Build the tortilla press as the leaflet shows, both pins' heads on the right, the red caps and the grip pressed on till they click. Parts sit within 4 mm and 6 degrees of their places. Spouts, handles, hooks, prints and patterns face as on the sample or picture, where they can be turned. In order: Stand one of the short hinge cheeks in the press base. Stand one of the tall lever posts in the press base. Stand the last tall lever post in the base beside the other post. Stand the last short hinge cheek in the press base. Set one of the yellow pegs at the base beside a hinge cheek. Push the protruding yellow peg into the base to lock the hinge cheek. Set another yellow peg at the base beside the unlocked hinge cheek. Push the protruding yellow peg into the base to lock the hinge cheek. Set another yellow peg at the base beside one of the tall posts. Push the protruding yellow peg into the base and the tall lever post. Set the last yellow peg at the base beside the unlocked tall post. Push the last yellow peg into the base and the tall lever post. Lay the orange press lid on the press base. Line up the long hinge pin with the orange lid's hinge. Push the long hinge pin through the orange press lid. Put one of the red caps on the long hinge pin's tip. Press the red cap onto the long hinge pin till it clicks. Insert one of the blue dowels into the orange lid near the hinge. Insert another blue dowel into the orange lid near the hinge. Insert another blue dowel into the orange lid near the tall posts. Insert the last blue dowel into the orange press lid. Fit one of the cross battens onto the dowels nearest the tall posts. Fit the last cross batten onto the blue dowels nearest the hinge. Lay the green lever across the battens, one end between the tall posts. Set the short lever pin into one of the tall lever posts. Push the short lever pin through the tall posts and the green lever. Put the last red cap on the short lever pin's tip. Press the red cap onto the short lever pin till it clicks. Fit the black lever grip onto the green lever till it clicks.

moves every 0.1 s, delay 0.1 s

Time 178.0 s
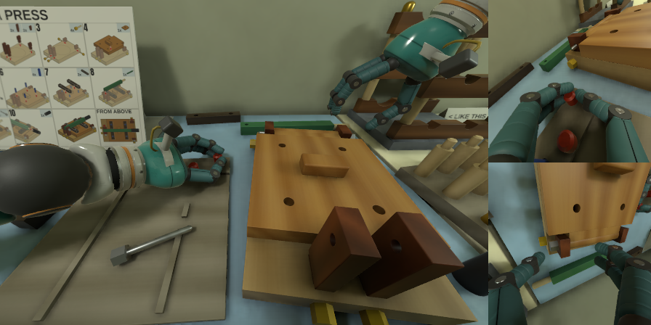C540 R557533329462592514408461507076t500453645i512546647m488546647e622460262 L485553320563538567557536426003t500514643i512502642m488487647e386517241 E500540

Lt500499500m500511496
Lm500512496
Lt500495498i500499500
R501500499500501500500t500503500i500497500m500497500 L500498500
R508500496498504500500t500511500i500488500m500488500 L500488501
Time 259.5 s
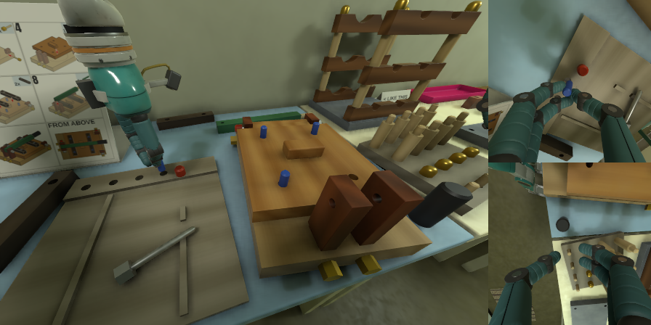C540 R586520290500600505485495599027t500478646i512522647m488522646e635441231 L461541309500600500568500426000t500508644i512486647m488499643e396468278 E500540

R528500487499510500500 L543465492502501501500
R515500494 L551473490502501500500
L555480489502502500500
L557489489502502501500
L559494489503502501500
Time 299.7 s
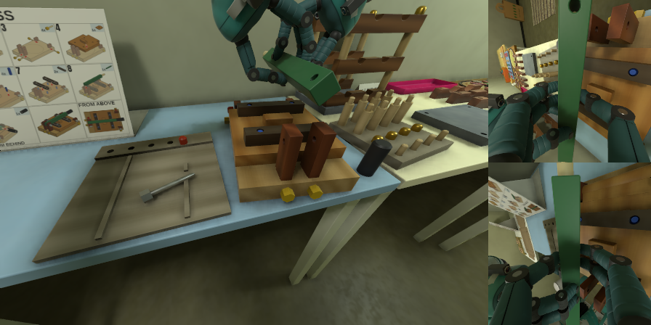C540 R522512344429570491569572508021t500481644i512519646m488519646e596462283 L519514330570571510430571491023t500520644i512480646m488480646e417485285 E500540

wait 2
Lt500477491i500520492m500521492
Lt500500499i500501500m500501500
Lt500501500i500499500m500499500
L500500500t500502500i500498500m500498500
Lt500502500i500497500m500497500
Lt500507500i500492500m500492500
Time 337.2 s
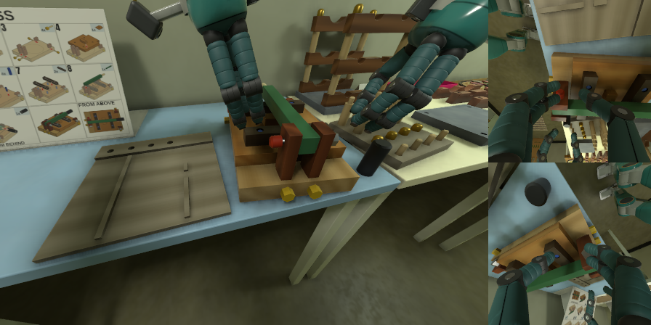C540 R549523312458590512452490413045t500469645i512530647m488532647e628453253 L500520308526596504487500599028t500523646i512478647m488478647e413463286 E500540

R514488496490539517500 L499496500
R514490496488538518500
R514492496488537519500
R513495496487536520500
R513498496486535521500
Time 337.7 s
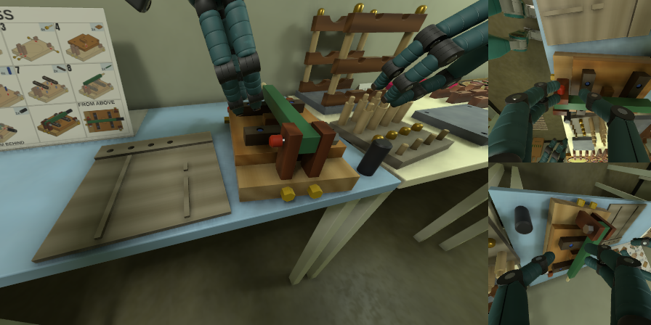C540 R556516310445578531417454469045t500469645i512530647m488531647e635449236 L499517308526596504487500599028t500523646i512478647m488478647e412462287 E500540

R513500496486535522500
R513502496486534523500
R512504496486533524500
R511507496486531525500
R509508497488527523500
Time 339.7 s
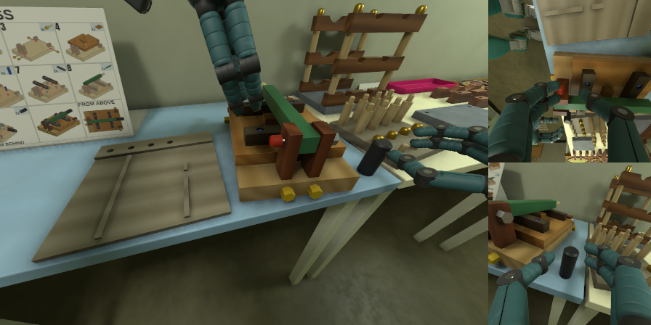C540 R570541306464517592591485539045t500469645i512530647m488531647e638485222 L499517308526596504487500599028t500523646i512478647m488478647e412462287 E500540

R498511499500506512500
hold
hold
R500504507499500499500
R500509513499501499500
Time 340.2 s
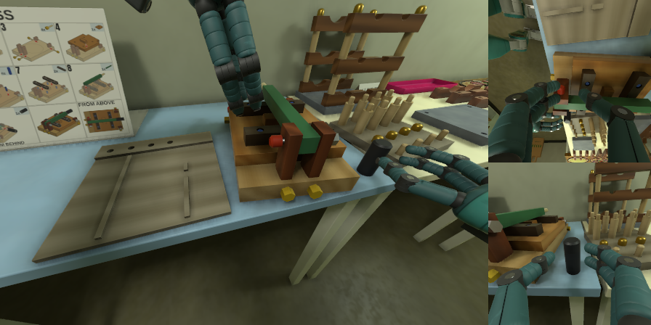C540 R569545306469512594595500531045t500469645i512530647m488531647e637491222 L499517308526596504487500599028t500523646i512478647m488478647e412462287 E500540

R499508514
R497505513
R497502513500500499500
R496501512
R498501507
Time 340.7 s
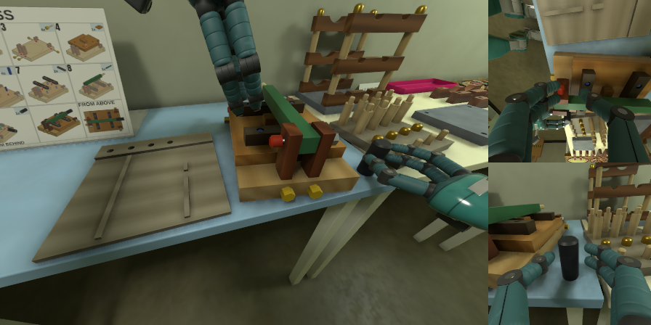C540 R568548313470513595595499530045t500469645i512530647m488531647e634495226 L499517308526596504487500599028t500523646i512478647m488478647e412462287 E500540

hold
R500500500
hold
Rt500504500i500496500m500495500
Rt500505500i500495500m500494500
Rt500505500i500495500
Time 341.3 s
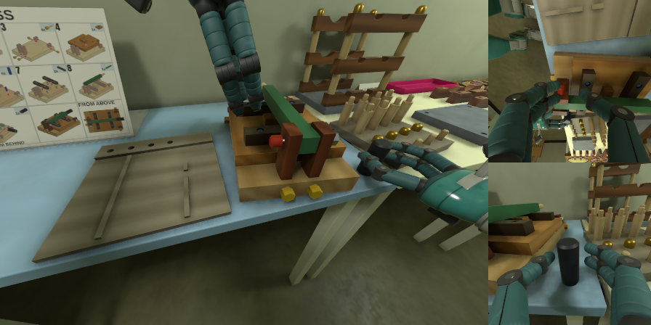C540 R568548314470513595595499530041t500470645i512529647m488529647e634496226 L499517308526596504487500599028t500523646i512478647m488478647e413462286 E500540

Rt500505500i500495500m500494500
Rt500505500i500495500m500494500
Rt500505500i500495500m500494500
Rt500501500i500495500m500499500
Rt500501500i500499500m500498499
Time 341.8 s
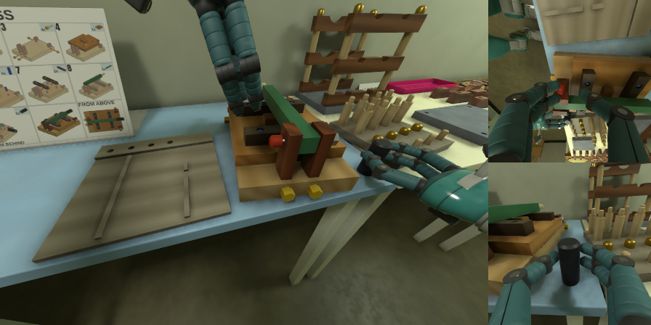C540 R568548314470513595595499530029t500476646i512522647m488522647e634496226 L499517308526596504487500599028t500523646i512478647m488478647e413462286 E500540

Rt500519492i500487495m500484494
Rt500536481i500474488m500471487
Rt500546469i500464481m500463480
Rt500544471i500465482m500463481
Rt500542472
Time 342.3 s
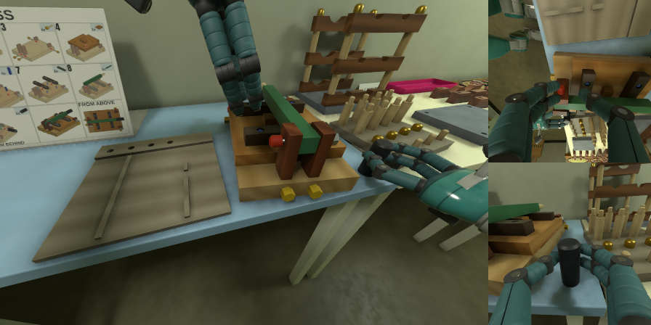C540 R568548314470513595595499530023t500480644i512520646m488520646e634496226 L499517308526596504487500599028t500523646i512478647m488478647e412462286 E500540

Rm500463481
hold
R500498500
R500488501499499500500
R500476502498498501500
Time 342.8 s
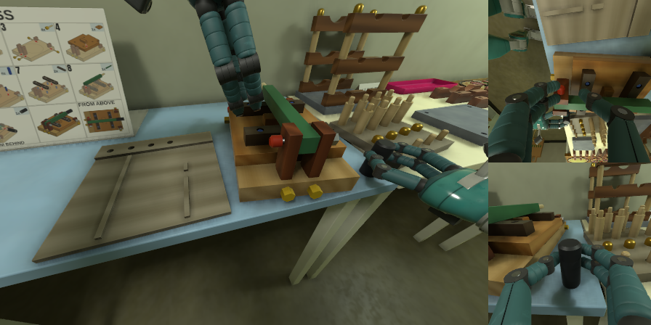C540 R568546315470514594595499530023t500481643i512520646m488521646e635494226 L499517308526596504487500599028t500523646i512478647m488478647e412462287 E500540

R499462505492493502500
R497452509486487503500
R494450516482483503500
R492456520480481504500
R491465522480481504500
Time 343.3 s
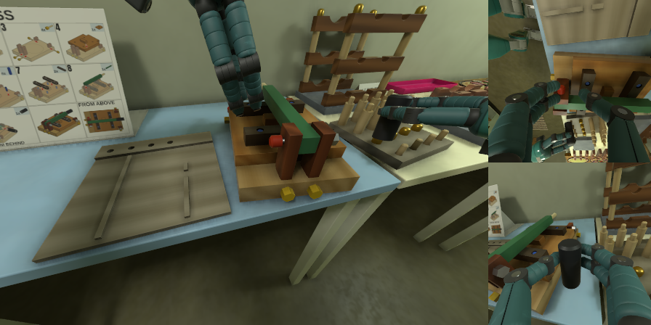C540 R565521322445536575584518552023t500481643i512520646m488521646e639466228 L499517308526596504487500599028t500523646i512478647m488478647e413462286 E500540

R492476521482484503500
R496487513489490502500t500540474i500464481m500462480
R498496504
hold
hold
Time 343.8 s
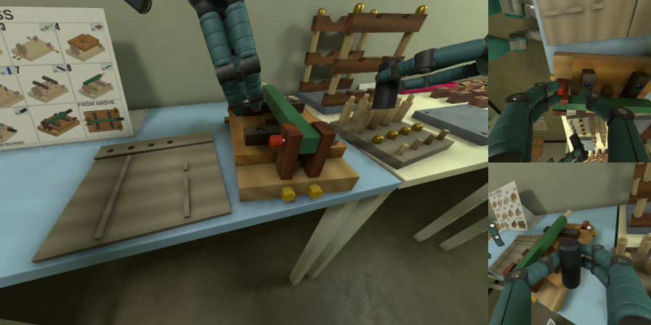C540 R563516326436544563576527559023t500481643i512520646m488520646e638462232 L499517308526596504487500599028t500523646i512478647m488478647e412462287 E500540

hold
hold
hold
R500501499
hold
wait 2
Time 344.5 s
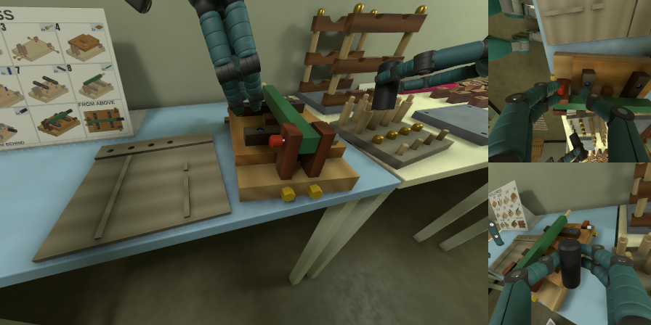C540 R563517326436544563576527559023t500481643i512520646m488520646e638463232 L499517308526596504487500599028t500523646i512478647m488478647e412462286 E500540

B504498504
B513493514
B527487528
B539481540
B548477549
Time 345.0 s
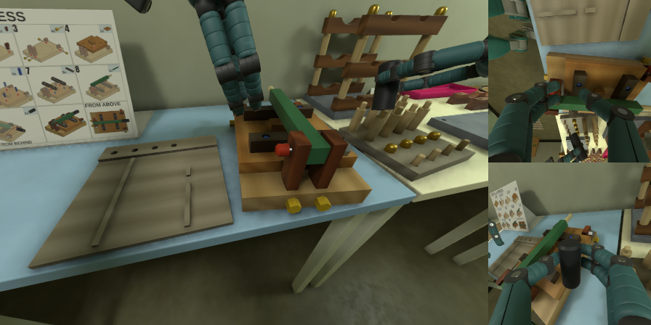C540 R563517326436544563576527559023t500481643i512520646m488520646e637463227 L499517308526596504487500599028t500523646i512478647m488478647e413462286 E500540

L501501503 B551476552
B549477550
B542480543
B531485533
B517492519
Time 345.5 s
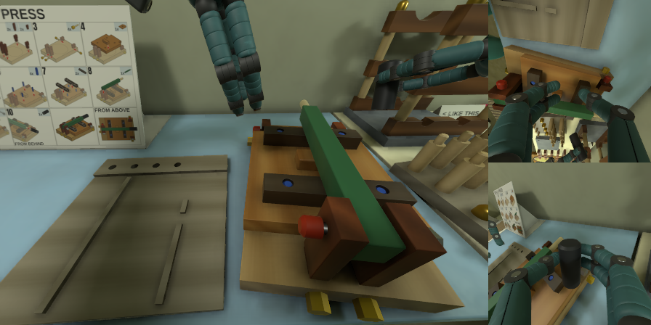C540 R563517326436544563576528559023t500481643i512520646m488521646e638462231 L499518308526596503487500599028t500523646i512478647m488478647e412462286 E500540

hold
hold
hold
hold
hold
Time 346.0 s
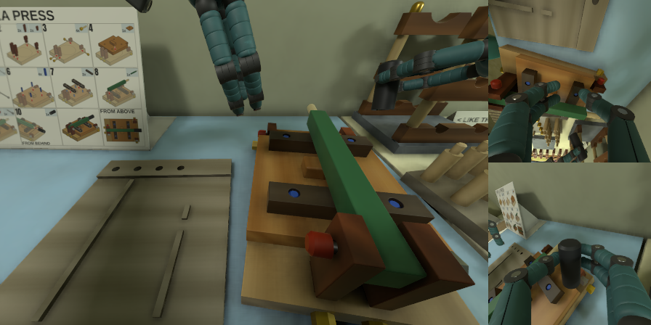C540 R563517326436544563576527559023t500481643i512520646m488520646e638463232 L499517308526596504487500599028t500523646i512478647m488478647e413462287 E500540

hold
hold
hold
Rt500540475
hold
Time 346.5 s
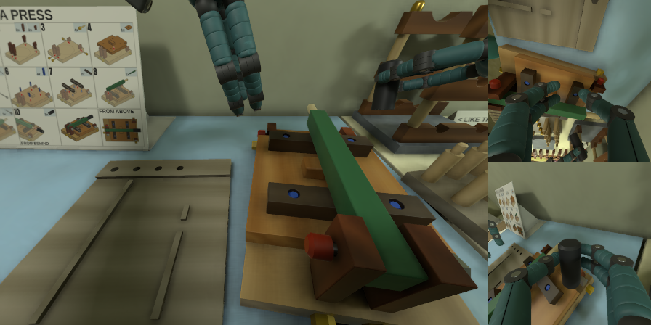C540 R563517326436544563576527559023t500481643i512520646m488520646e638463232 L499517308526596504487500599028t500523646i512478647m488478647e413462287 E500540

R497499502499499499500 L503500499500501500500t500507500i500494500m500493500
R493498506496498497500 L508500497501504501500i500493500
R491497510493497496500e492484521 L512501497502506501500
R491497512492497495500e491488521 L514501497502507501500
R488499514489498493500e488489526 L516501495503514503500
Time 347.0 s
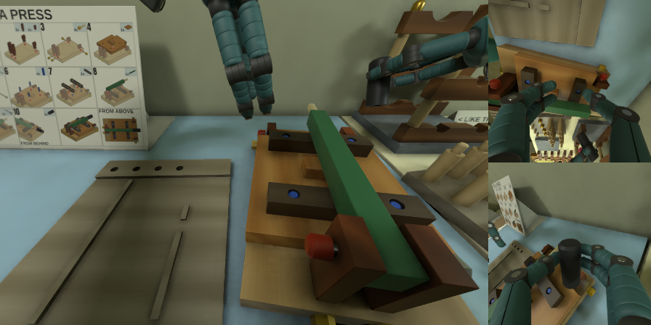C540 R559516330437554555576529559023t500481643i512520646m488520646e635458240 L505518307525597504497497600041t500529646i512471647m488472647e417463288 E500540

R483497520484500491500 L520499495506527505500
R480502524478503490500 L521503494507536506500t500501500
R480502526477507490500 L520501495507540507500
R481504524476510491500 L519501495506541507500
R483507521476511493500 L518501495506542506500
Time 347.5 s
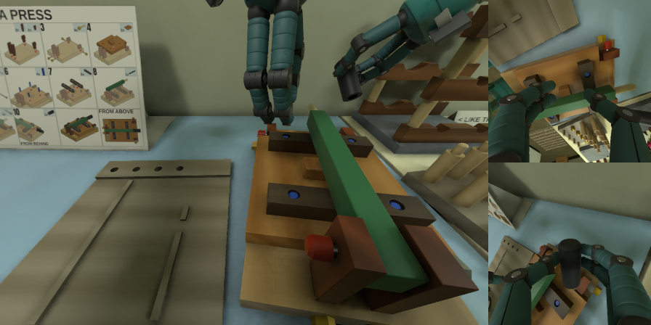C540 R550517342450579535585535540023t500481643i512520646m488520646e621452263 L515518304515599501557490582042t500530646i512471647m488471647e433461291 E500540

R484510519476512494500 L518501495505542506500
R485512518476513495500 L519501496504542506500
R486514517477513496500 L519502496503542506500
R487518515477513497500 L520504495502542506500
R490521513480511497500 L521507494501537506500
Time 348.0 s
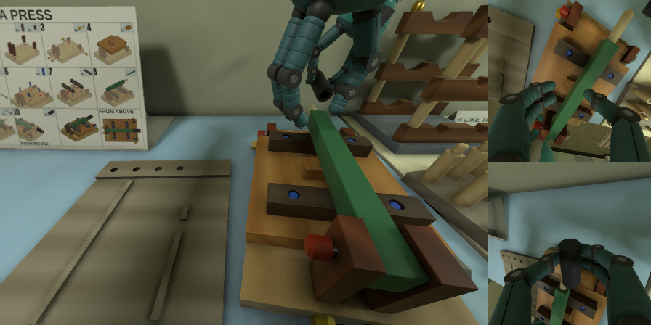C540 R541526351462593503593538499023t500481643i512520646m488520646e597457282 L526520301503600500600497509042t500530646i512471647m488471647e449459291 E500540

R493524509485508498500 L518513495500527504500
R496521505491506499500 L513514496500517502500
R499511503496503499500
hold
hold
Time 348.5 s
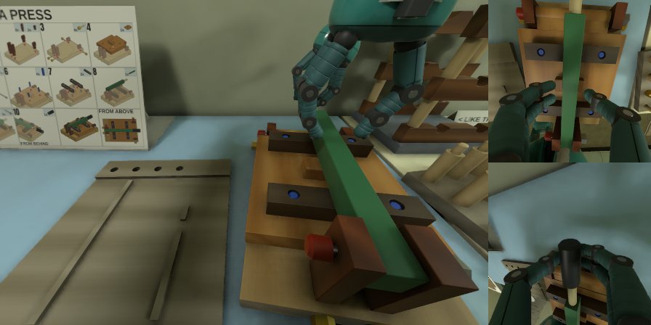C540 R540532353464593494593536488023t500481643i512520646m488520646e585464287 L530524300500600499599500488042t500530646i512471647m488471647e457461290 E500540

hold
Rt500539476i500464480m500462479
hold
hold
R500499500
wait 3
R501499495 L501505500
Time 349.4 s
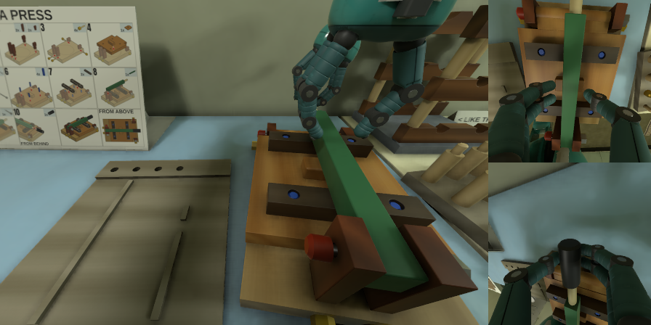C540 R540532353464593494593535488023t500480644i512520645m488520646e585464287 L530524300500600499599500488042t500530646i512471647m488471647e457461290 E500540

R501499490 L501511499
R500499488e514492495 L501513499500501500500
R499500488e513492495 L500512500
R498499487e513493495 L500512500
R498499486e513493494 L500511499
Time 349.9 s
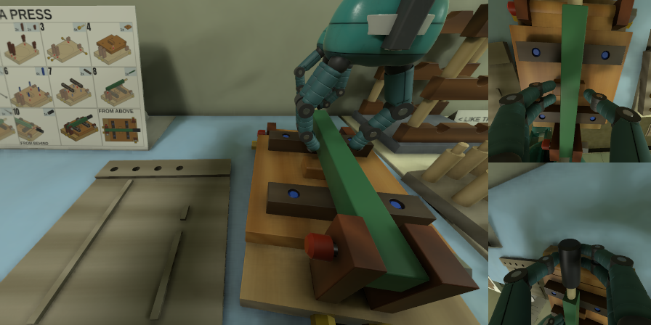C540 R539532347464593494593535488023t500480644i512520645m488520646e592460285 L531530299500600499599500487042t500530646i512471647m488471647e458465290 E500540

R498499485500500501500e513493493 L500506499
R498500484e512495493 L500502500
R498499484500500500500
R498500486
R499500491
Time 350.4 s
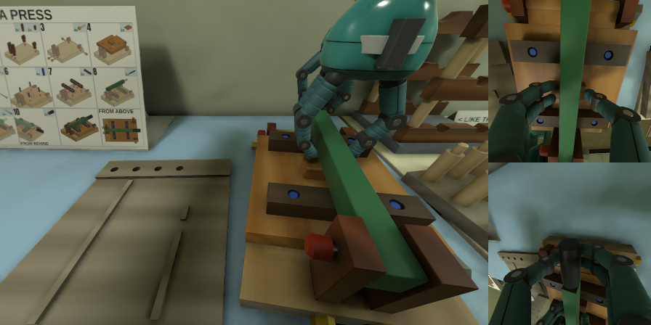C540 R538532338463593495593536488023t500480644i512520645m488520646e598457282 L531532299500600499599500487042t500530646i512471647m488471647e458466290 E500540

hold
hold
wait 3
R499500500
hold
hold
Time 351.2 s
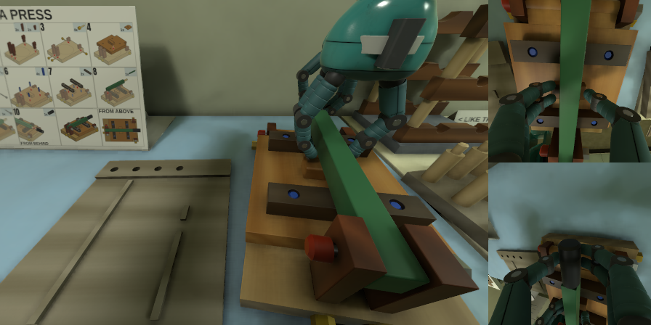C540 R538532338463593494593536488023t500480644i512520645m488520646e598457281 L531532299500600499599500487042t500530646i512471647m488471647e458466290 E500540

hold
Lt500494500i500506500m500506500
hold
Lt500494500m500506500
Lt500494500i500506500m500506500
Lt500494500i500506500m500506500
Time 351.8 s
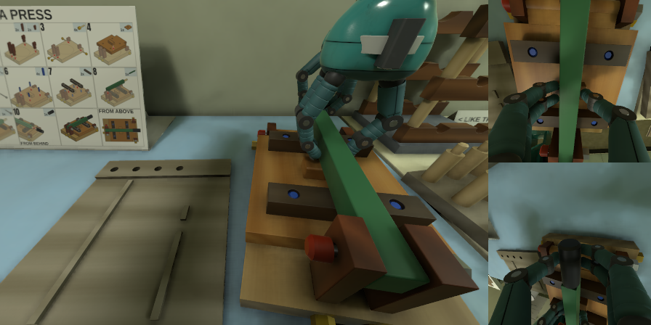C540 R538532338463593494593536488023t500480644i512520645m488520646e598457281 L531532299500600499599500487029t500523646i512477647m488478647e458466290 E500540

Lt500494500i500506500m500506500
Lt500498499i500501499m500502499
Lt500481492i500514495m500515494
Lt500465479i500527487m500528486
Lt500455468i500537480m500538479
hold
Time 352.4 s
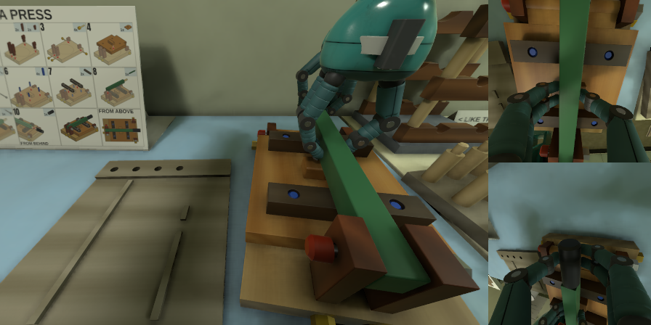C540 R538532338463593494593536488023t500480644i512520645m488520646e598457281 L531532299500600499599500487021t500519645i512481646m488481646e458466290 E500540

Lt500458470
hold
Lt500458471
hold
Rt500539477i500463479
R500500498 L500499501500500499500
R499500495 L501499504
R499500492 L501499507
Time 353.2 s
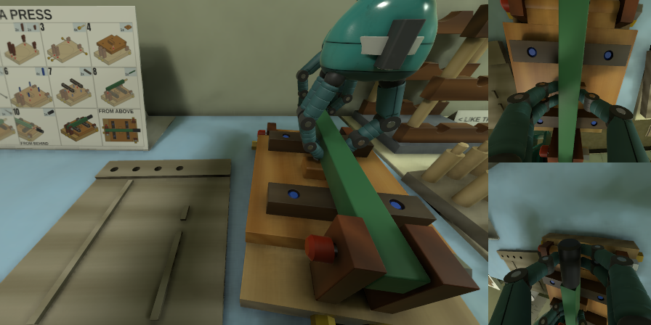C540 R538532338463593495593536488023t500480644i512520645m488520646e599457281 L531532299500600499599499487021t500518644i512481646m488481646e458466290 E500540

R498500489 L501499510
R497501486 L501499513
R496502484t500541472i500466482m500464481 L501500515
R495502484 L500500516
R495502487
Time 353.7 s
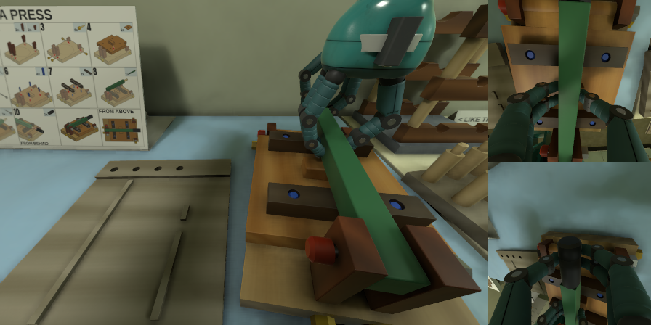C540 R538531335463593497592536488018t500483642i512518645m488519645e601456280 L532531301501600498599499486021t500518644i512481646m488481646e459466290 E500540

L498502512
Rt500537476i500468484m500465482
Rt500521487i500483493m500479490
R501497499 L495508509
R501497501t500522486i500482492m500478490 L497508507
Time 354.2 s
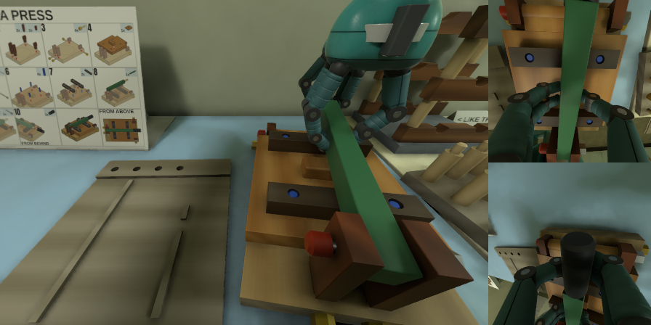C540 R537533333463593495593536488000t500500636i512503640m488504641e601456280 L533530301501600498599498486020t500519644i512483645m488482646e459465290 E500540

R501496503t500524483i500479489m500476487 L498507504
R500496504t500525481i500477487m500474485 L500507502
R500496505t500526480i500476486m500473484 L501507501
Rt500526479
R500495505501500500500
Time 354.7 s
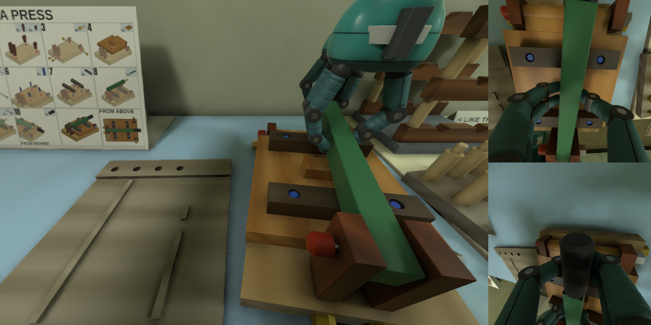C540 R537533334464593494593536488000t500502638i512502642m488504643e600457280 L533530301501600500599499487020t500519644i512482645m488481646e460465290 E500540

Rt500526478
Rm500473484
Ri500476486 L500507501
R498499505499499501500 L499507501499498500500
R496503505498498501500t500526477 L498508501497497500500
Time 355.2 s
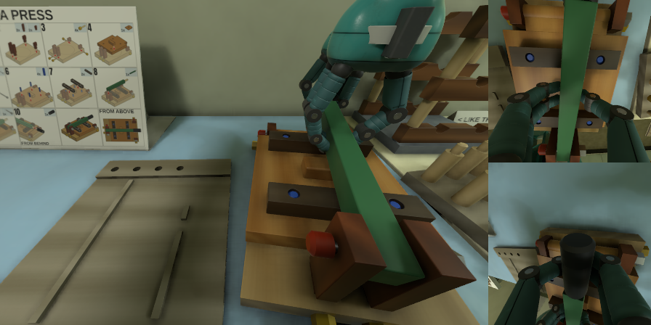C540 R536534334463593492593536489000t500502638i512502642m488504643e600457281 L533531301501600499599499488021t500519644i512482645m488481646e460465290 E500540

R495505505497498500500 L497508501496497501500
R494506505497498500500m500473485 L496507501496498501500
R495506505497498501500 L497506501497498500500
R496505505497498501500m500474485 L497505501497498500500
R498502504t500527477i500477487 L498503500498498500500
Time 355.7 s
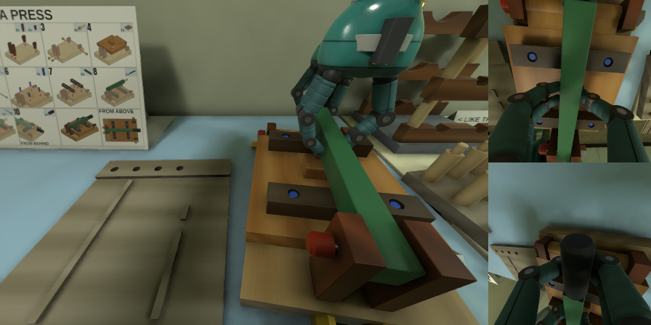C540 R533538334463592485593536491000t500502637i512501642m488503643e594462284 L531532302500600493600500491021t500519644i512482645m488481646e459467290 E500540

hold
R501499504i500478487
hold
R501499503t500523480i500481489m500477487
R501499501t500511492i500492495m500490495
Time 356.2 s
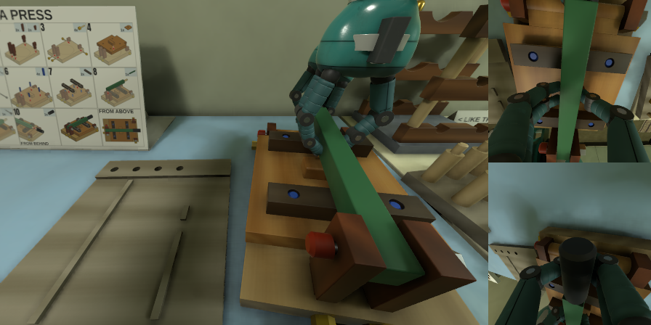C540 R533538335463592486593536490000t500504637i512500641m488501642e594462284 L531532302500600493600499491021t500519644i512482645m488481646e459467290 E500540

R501498500t500499500i500501500m500501500
R502497499t500497500i500502500m500502500
R502497499t500497500i500503500m500503500
R503496500t500496500i500504500m500504500
R505496500t500485505i500513503m500514502
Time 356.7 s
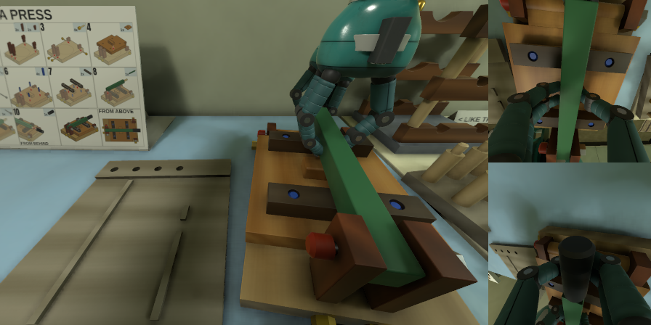C540 R534537334463592486593536490000t500501637i512503641m488505643e595462283 L531532301500600493600499491021t500519644i512482645m488481646e459467290 E500540

R506496500t500476507i500517504m500518503
R506496499t500471508i500520505
R503497499t500478505i500511503m500507502
Rt500494502i500505501
Rt500504500
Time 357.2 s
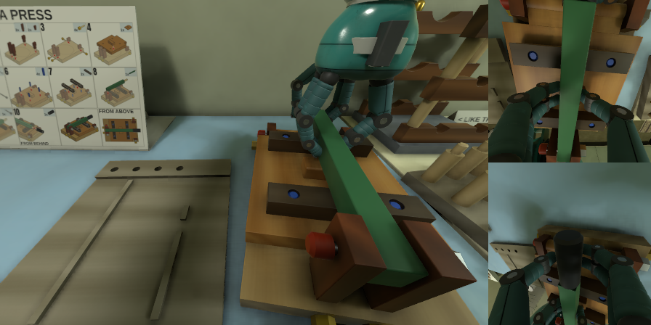C540 R536536334463592486593536490034t500470646i512521647m488521646e596461283 L531533301500600493600500491021t500519644i512482645m488481646e459467290 E500540

Rt500507500
hold
R502500508
R503500520
R503500528
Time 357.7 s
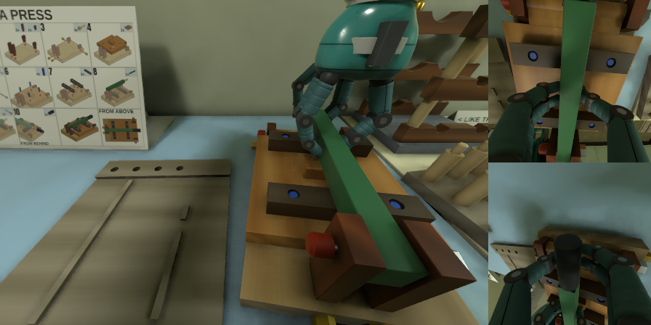C540 R537536340463592486593536490027t500477646i512521646m488521647e593462284 L531533301500600493600500492021t500519644i512482645m488481646e459467290 E500540

R504499531
R503497529500501499500
R499494526499501499500
R495490517498501499500
R491487506497502499500
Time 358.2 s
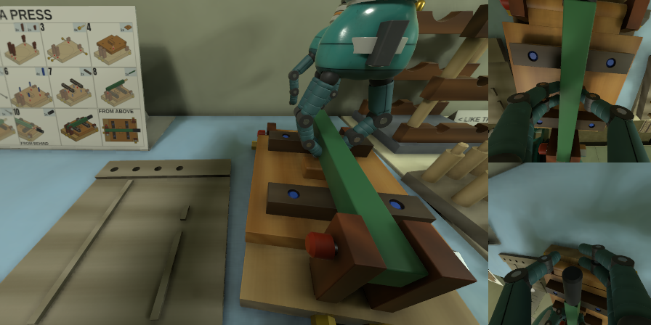C540 R537533352464592484593535489027t500477646i512521646m488521647e576467290 L531533301500600493600500492021t500519644i512482645m488481646e459467290 E500540

R492489498 L500500501
R496495494e508491499 L501501502
R499499493e512491498 L501501504
R500500493e512494497 L501500507
R499501490 L501500510
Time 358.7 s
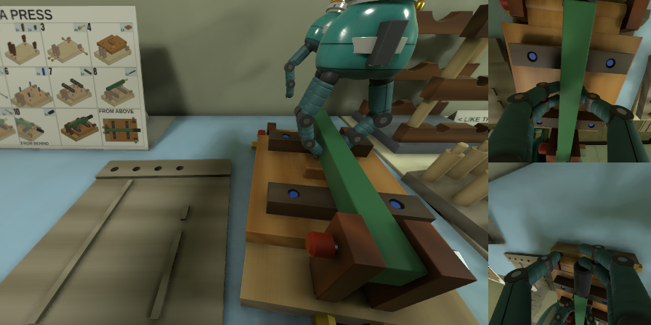C540 R535529350464592485593534487028t500477646i512521646m488522647e579463289 L531533302500600491600500491021t500519644i512482645m488481646e460467290 E500540

R497501488 L501500513
R496501485 L500500515
R495501483 L500500518
R495502484 L500500516
hold
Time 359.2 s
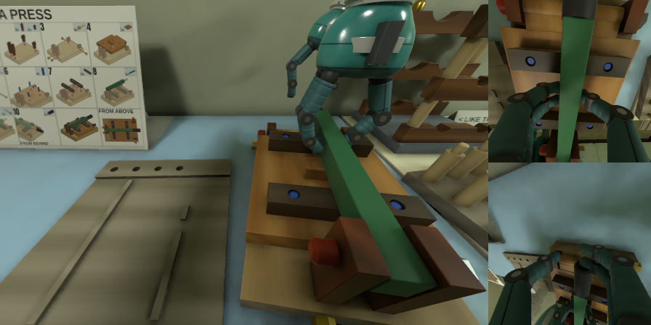C540 R535529348464592487593534488028t500477646i512521646m488523647e583461288 L532533303499600490600500491021t500519644i512482645m488481646e461468289 E500540

hold
R494503485 L499499515
R494503483m500497500 L499499517
R494503482 L499499516
R494503480 L498499516
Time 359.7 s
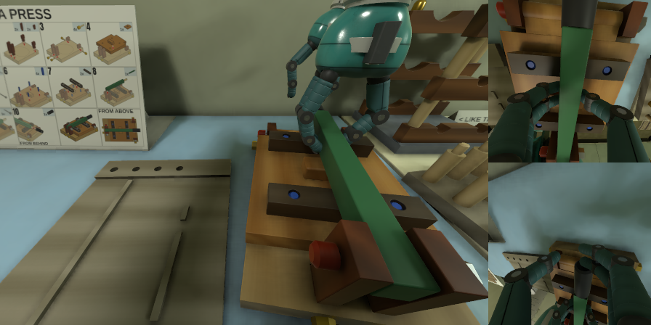C540 R535529348464593488593534489028t500477646i512521646m488522647e585461287 L532533304499600490600500491021t500519644i512482645m488481646e461468289 E500540

R500499499500500500500 L500499499500500500500
R500499499500500500500m500497499
L500500499
Rm500499499
hold
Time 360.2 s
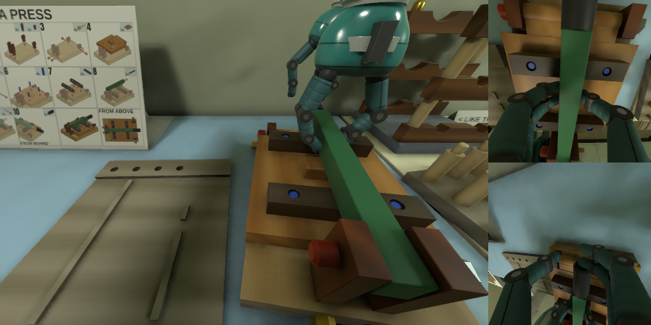C540 R535529348464593489593535490027t500477646i512521646m488521646e585461287 L532533305499600490600500490021t500519644i512482645m488481646e461468289 E500540

hold
R500500501
R500500505 L500500500
R501498508m500500501 L500501501
R501494509m500501501 L499500502
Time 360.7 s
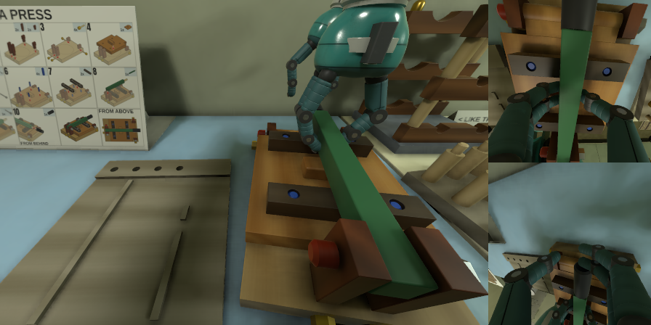C540 R536528350464593488593534489027t500477646i512521646m488520646e583462288 L532533305499599490600500490021t500519644i512482645m488481646e462468289 E500540

R501489507 L499500503
R501485504 L499500503
R500487502 L499500502499500500500
hold
hold
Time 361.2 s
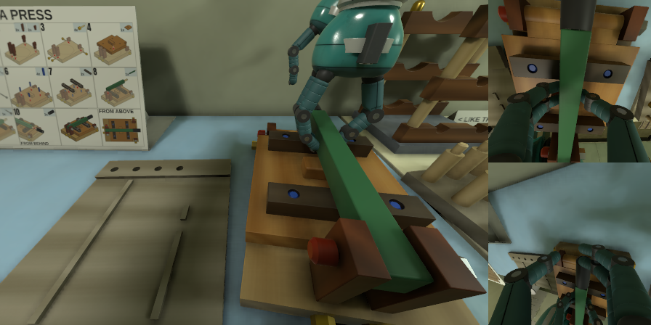C540 R536523352464593489593535489027t500477646i512521646m488521647e580460289 L531533306499599489600500490021t500519644i512482645m488481646e462468289 E500540

hold
hold
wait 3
R500493501 Lt500467482i500525489m500527488
R501485500 Lt500490497i500508498m500508498
R504481498 Lt500501500i500499500m500499500
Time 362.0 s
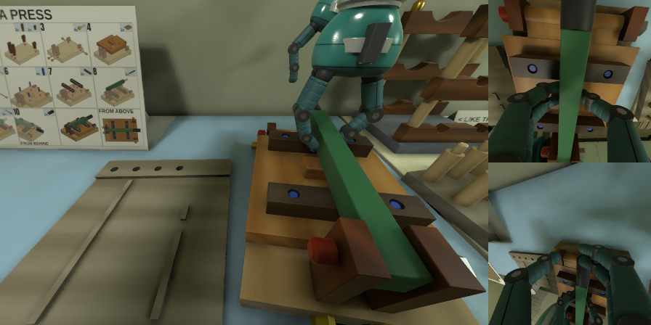C540 R536518352464593489593535489027t500477646i512521646m488521647e581458289 L531533306499599489600500490022t500520645i512481646m488481646e462468289 E500540

R506482494 Lt500502500i500498500m500498500
R509483492 Lt500503500i500497500m500497500
R511483490e517484493 Lt500503500i500496500m500495500
R512483489 Lt500509500i500491500m500491500
R513485487 L500498500t500507500
